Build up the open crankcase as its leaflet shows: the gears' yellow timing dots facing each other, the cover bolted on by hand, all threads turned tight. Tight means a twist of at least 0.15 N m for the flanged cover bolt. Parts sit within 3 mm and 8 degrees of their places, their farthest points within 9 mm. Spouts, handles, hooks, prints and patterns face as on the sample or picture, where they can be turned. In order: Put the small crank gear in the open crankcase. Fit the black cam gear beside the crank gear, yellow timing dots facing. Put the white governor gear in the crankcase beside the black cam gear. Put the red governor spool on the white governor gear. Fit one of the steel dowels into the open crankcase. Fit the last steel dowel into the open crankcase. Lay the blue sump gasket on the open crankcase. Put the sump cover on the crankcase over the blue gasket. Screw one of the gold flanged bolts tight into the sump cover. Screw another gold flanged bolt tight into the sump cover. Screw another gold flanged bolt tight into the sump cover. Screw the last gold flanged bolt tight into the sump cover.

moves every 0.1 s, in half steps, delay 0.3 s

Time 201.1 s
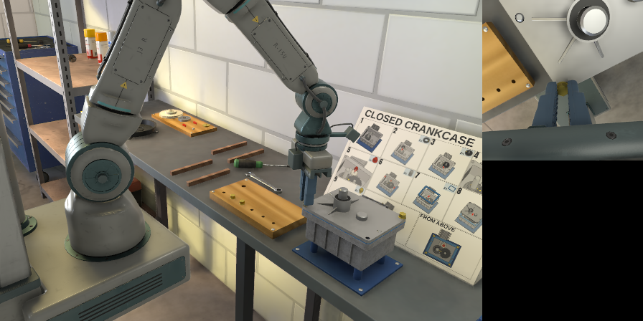C524 R540614448500600500506500400012e476495438

R502500499502612499500
R502500499502612499500e496506532
R502500499500612500500
R502500499500612500500
R502500499500610500500
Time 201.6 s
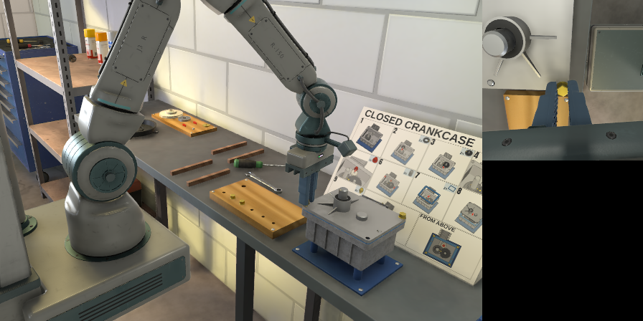C524 R540614448500600500418500443012e474496445

R502500499500610500500
R502500499500610500500
R502500499500612500500
R502500499500604500500
R503500500500566500500
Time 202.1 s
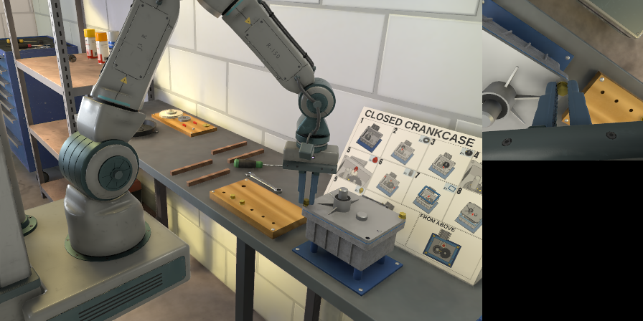C524 R540614448500600500408500539012e473498453

hold
hold
hold
R500500500500500500500
hold
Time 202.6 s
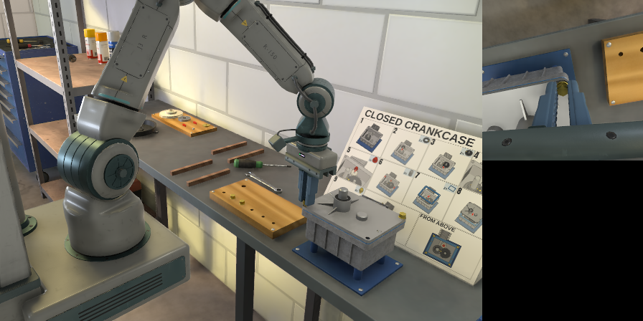C524 R540614448500600500446500584012e472500458

hold
hold
R500500500500500500510
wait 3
R500500500500482500500
R502500499500440500500
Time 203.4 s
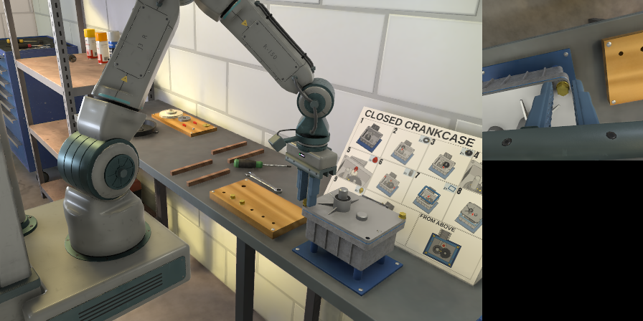C524 R540614448500600500447500585022e472500458

R503500497500406500500
R502500499500392500500
R500500500500390500500
R500500500502390499500
R500500500500390500500
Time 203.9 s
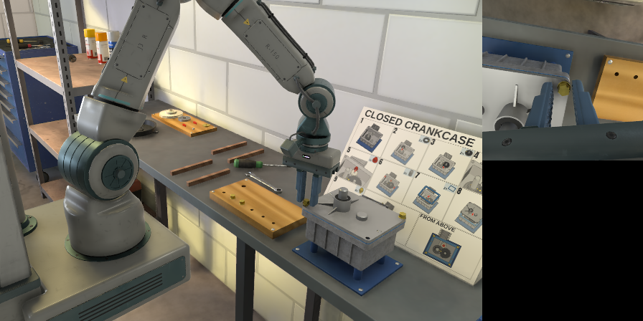C524 R541614448500600500409500541022e474498453

R500500500500390500500
R500500500500390500500
R500500500500390500500
R500498500500390500500
R500498500500390500500
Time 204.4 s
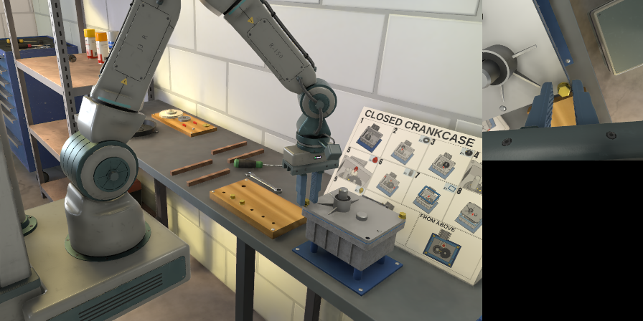C524 R541614448500600500416501445022e475496445

R500500500500390500500
R500502500500390500500
R500500500500390500500
R500500500500390500500
R500500500500390500500
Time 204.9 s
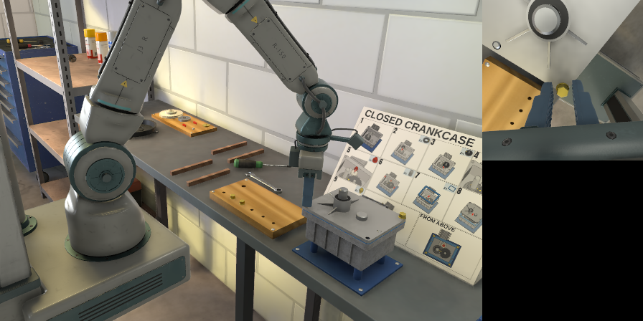C524 R541614448500600500502500400022e476496438

R500500500500390500500
R500498500500392500500
R500498500500392500500
R500500500500390500500
R500502500500390500500
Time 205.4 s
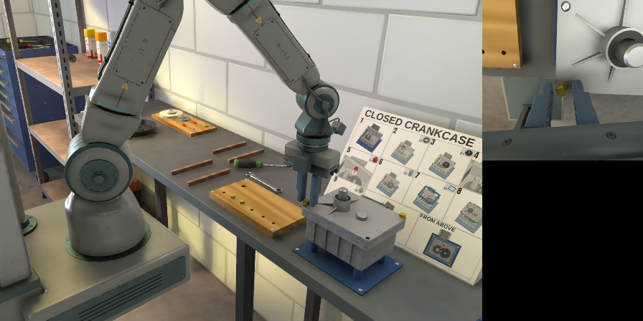C524 R541614448500600500585500448022e477495433

R500500500500390500500
R500500500502390499500
R499500498502390499500
R499500498500390500500
R500500500499406498500
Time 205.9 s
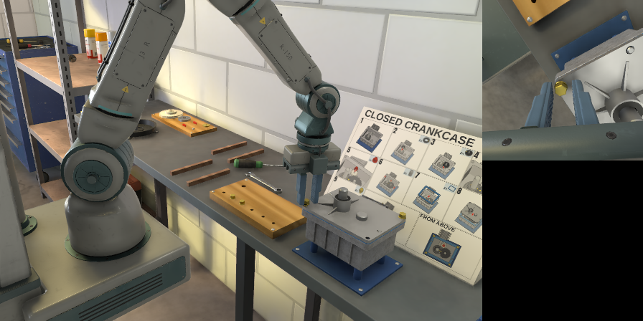C524 R541614448500600500590500544022e479495427

R501500502500448500500
R498500501500484500500
hold
R500500500500500500487
hold
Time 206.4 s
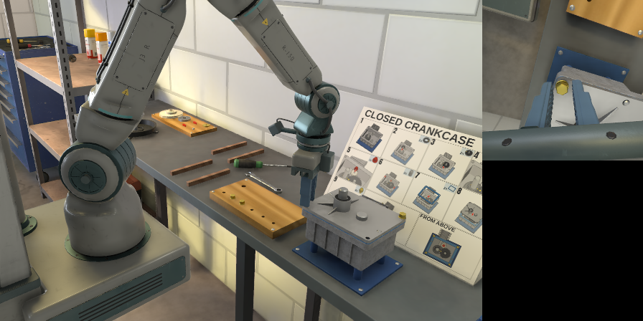C524 R541614448500600500546500589022e480496424

hold
hold
R500500500500518500500
R500500500500558500496
R500500500500594500500
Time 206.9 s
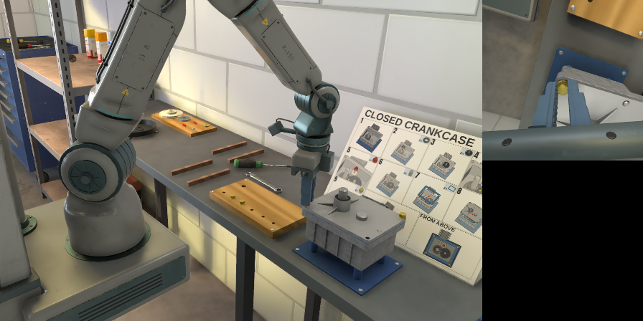C524 R541614448500600500546500589012e480496424

R501500502500608500500
R501500502500610500500
R501500502500610500500
R501500502500610500500
R501500502500610500500
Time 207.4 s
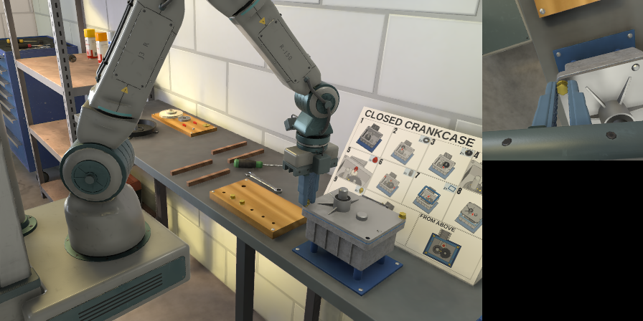C524 R540614447500600500595500531012e478495428

R504500502500610500500
R504500502500610500500
R504500502502610499500
R504500502502610499500
R504500502500610500500
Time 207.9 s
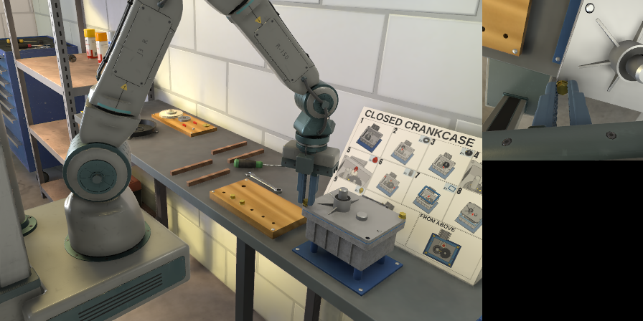C524 R540614448500600500577500437012e477495434

R506500501500610500500
R506500501502610499500
R506500501502610499500
R504500499500610500500
R504500499500610500500
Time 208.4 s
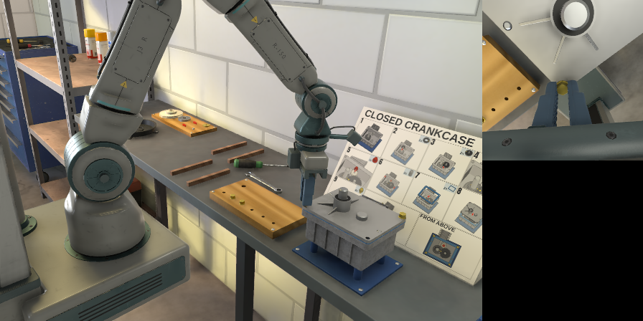C524 R540614448500600500488500401012e476496439

R504500499500612500500
R504500499500612500500
R503500497500610500500
R503500497500610500500
R503500497500610500500
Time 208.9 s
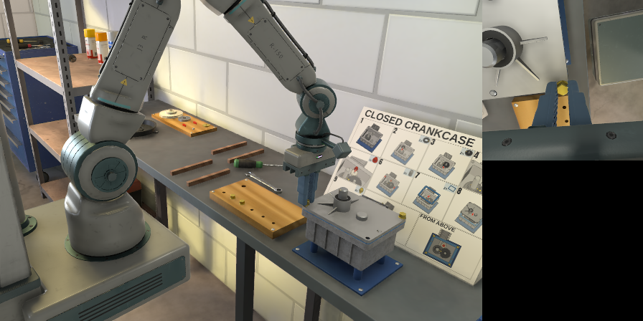C524 R540614448500600500409500458012e475497446

R503500497500610500500
R503500497500610500500
R502500496500610500500
R500500497500594500500
R500500497500552500500
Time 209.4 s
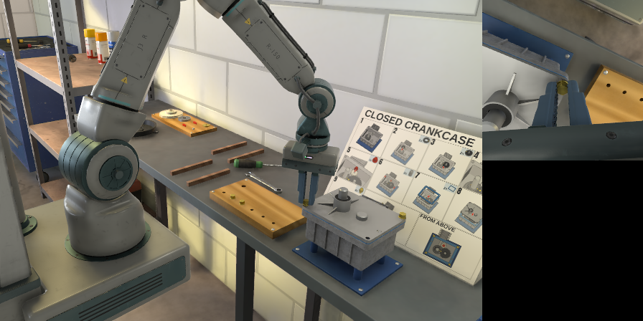C524 R541614448500600500416500554012e473498453

R500500497500516500500
hold
R500500497500500500500
R500500497500500500510
hold
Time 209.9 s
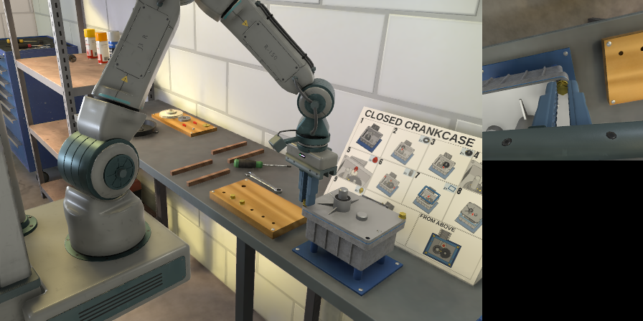C524 R541614448500600500446500584012e473500457

hold
hold
R500500500500482500500
R500500500500442500500
R500500500500406500500
R500500500500392500500
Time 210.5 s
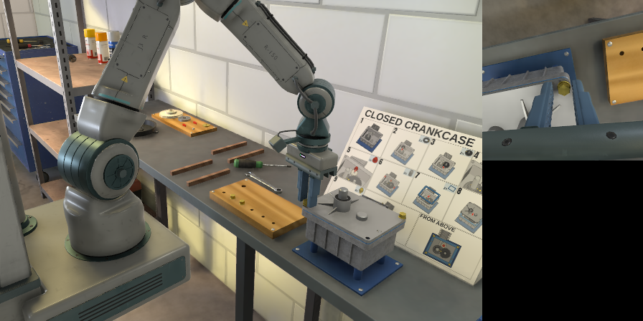C524 R541614448500600500445500584022e473500457

R500500500500390500500
R500500500500390500500
R500500500500390500500
R500500500500390500500
R500500500500390500500
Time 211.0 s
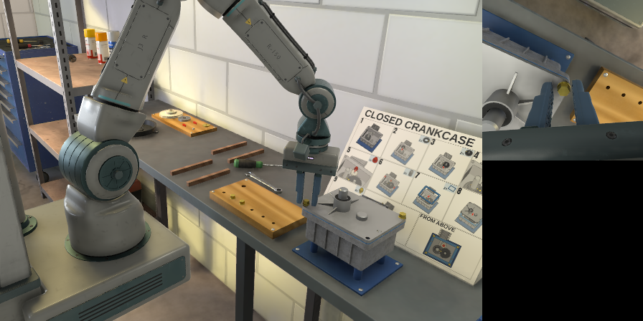C524 R541614448500600500401500512022e474497449

R500500500500390500500
R500498500502390499500
R500498500502390499500
R500500500500390500500
R500502500500390500500
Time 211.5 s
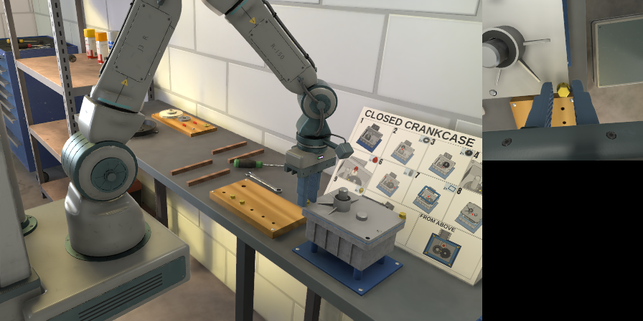C524 R541614448500600500437500423022e475496442

R500500500500390500500
R499500498499390498500
R500500500499390498500
R500500500500390500500
R501498502500392500500
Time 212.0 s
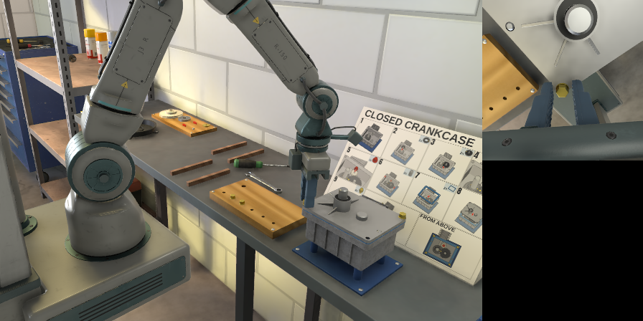C524 R541614448500600501532500405022e477495436

R500498500500390500500
R500500500500390500500
R500500500500390500500
R500500500500390500500
R500500500500390500500
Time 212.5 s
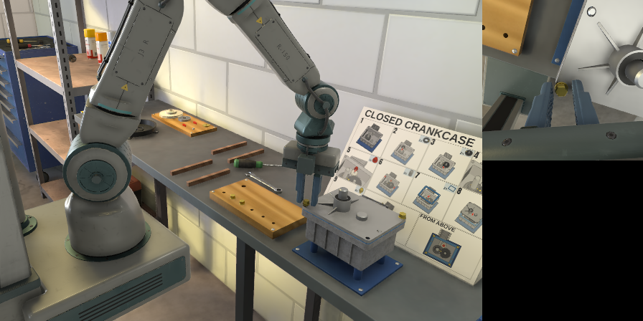C524 R541614448500600500597500476022e478495430

R500500500500390500500
R500500500500390500500
R500500500500408500500
R500500500502448499500
hold
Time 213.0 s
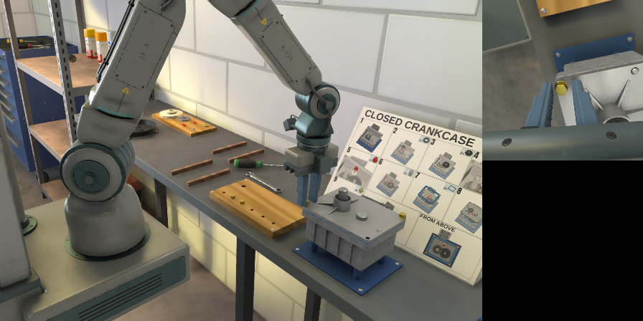C524 R541614448500600500572500569022e480496425

hold
R500500500500500500487
hold
hold
hold
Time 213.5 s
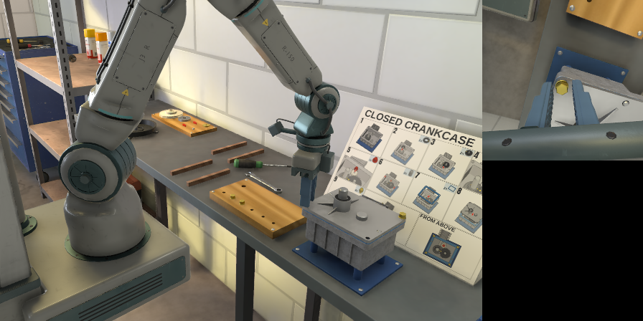C524 R541614448500600501546499589022e480496423

R500500500500518500500
R500500500500558500496
R500500500500594500500
R500500500500608500500
R501500502500610500500
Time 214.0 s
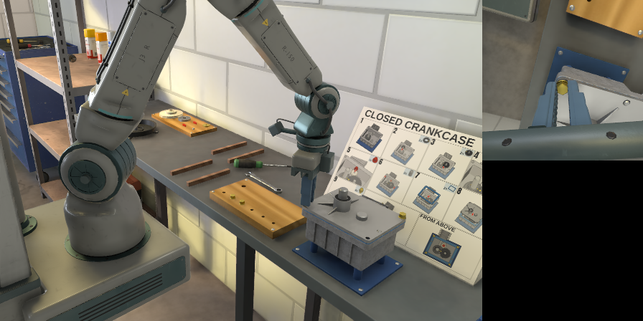C524 R541614448500600501554499584012e479496424

R501500502500610500500
R501500502500610500500
R503500503501610502500
R503500503501610502500
R503500503500610500500
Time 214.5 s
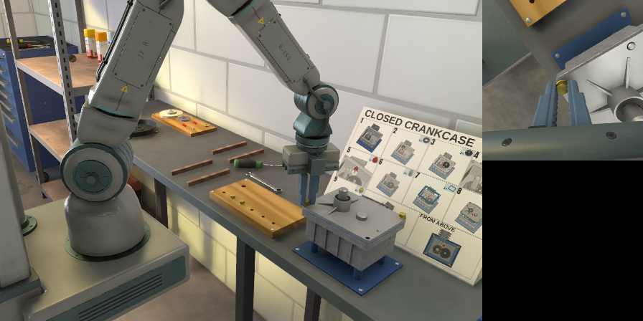C524 R540614447501600500600499502012e478495430

R504500502500610500500
R504500502500610500500
R504500502500610500500
R506500501500610500500
R506500501502610499500
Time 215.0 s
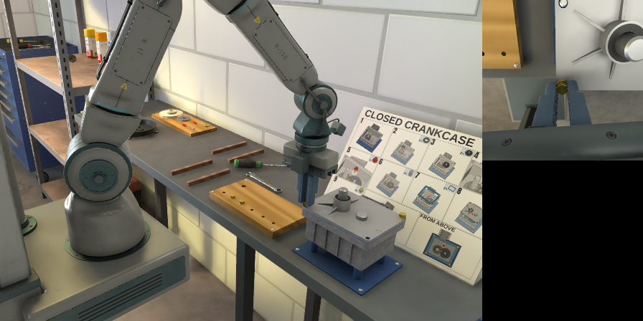C524 R540614448500600500555500417012e477495436

R506500501502612499500
R506500501500612500500
R506500498502610499500
R506500498502610499500
R506500498500610500500
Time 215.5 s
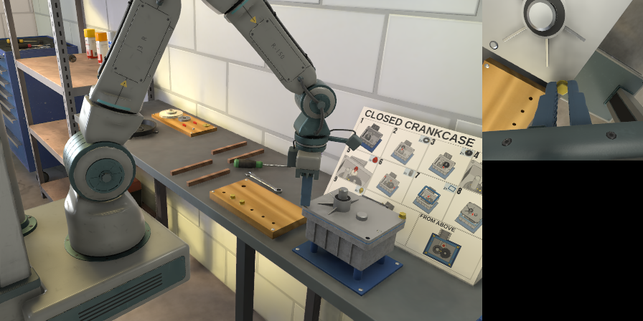C524 R540614448500600500458500409012e475496442

R505500496500610500500
R503502497500610500500
R503502497500610500500
R502502496500610500500
R502502496500610500500
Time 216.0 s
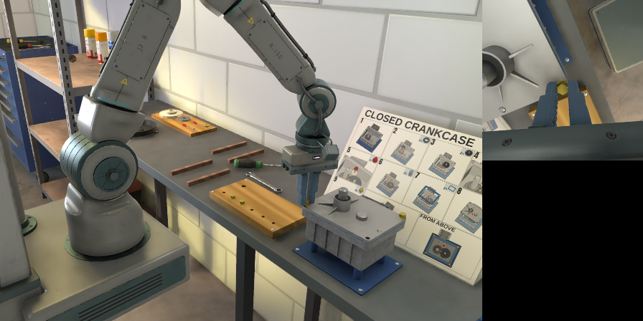C524 R540614448500600500401500486012e474497448

R502502496500612500500
R502500496500594500500
R500500497500552500500
hold
R500500497500502500500
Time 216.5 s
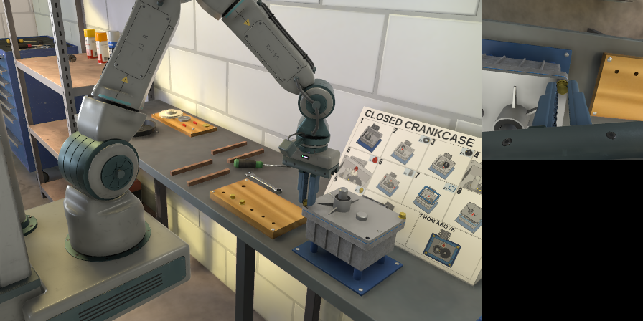C524 R541614448500600501435500576012e473500456

hold
R500500497500500500510
hold
hold
hold
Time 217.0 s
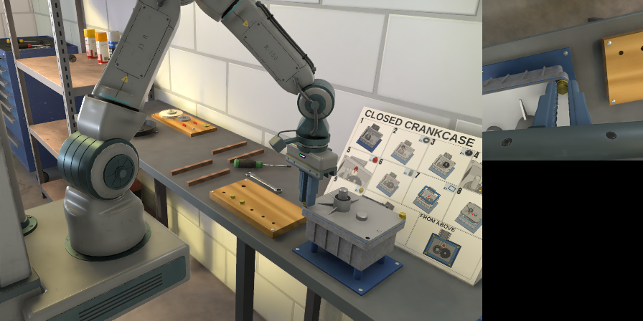C524 R541614448500600501446500584017e473500457

R498500501500482500500
R500500500500442500500
R500500500500406500500
R502500499500392500500
R500500500500390500500
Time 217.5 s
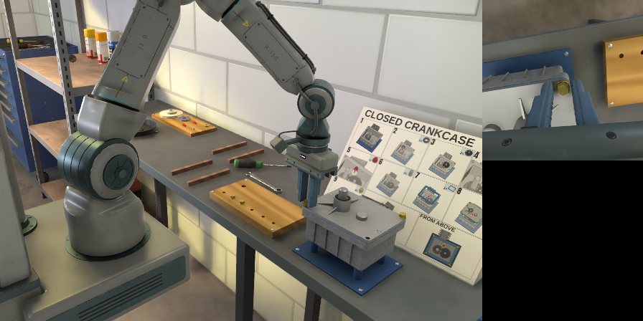C524 R541614448500600501432500573022e473499455

R500500500500390500500
R499500498500390500500
R500500500500390500500
R500500500502390499500
R500500500502390499500
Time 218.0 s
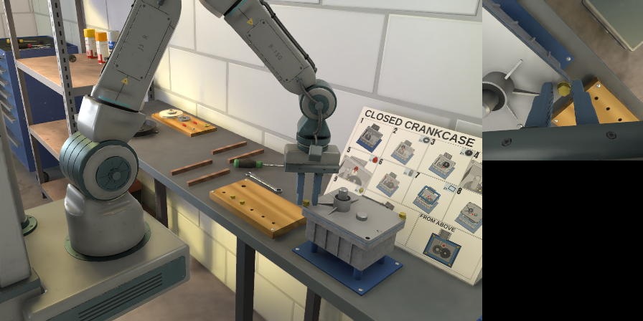C524 R541614448500600500402500482022e475497447

R500500500500390500500
R500500500499390498500
R500500500500390500500
R499500498500390500500
R500500500500390500500
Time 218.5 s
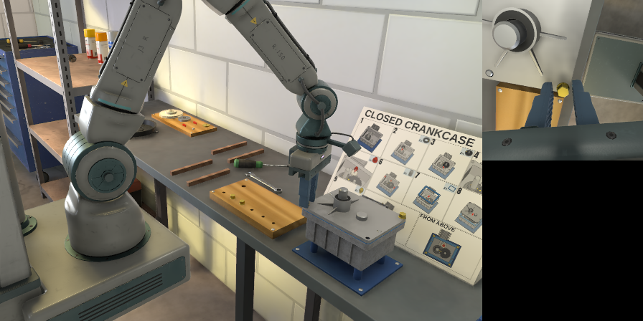C524 R541614448501600500463501407022e476496440

R500500500500390500500
R500498500500390500500
R500498500500390500500
R500500500499390498500
R500500500499390498500
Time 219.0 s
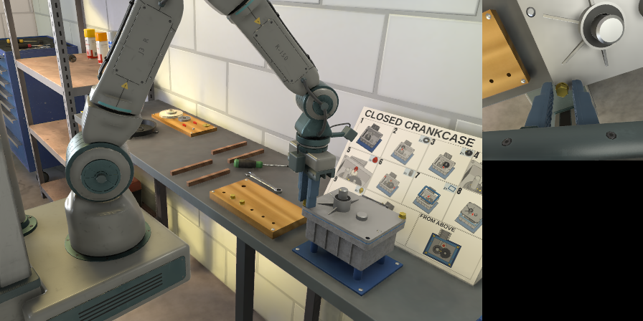C524 R541614448500600500558500419022e477495434

R500500500500390500500
R500500500500390500500
R500500500500392500500
R500500500500392500500
R500500500500390500500
